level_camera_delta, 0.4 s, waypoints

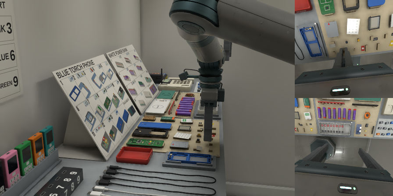R 355 179 1391, 0 100 0, 31 0 95, 128. L 191 381 942, 0 100 0, 21 0 98, 8. Base. Camera 412, 0 26 97, 100 1 0

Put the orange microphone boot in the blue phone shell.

R500500500500500500500 L490470440500500500501 B500500500
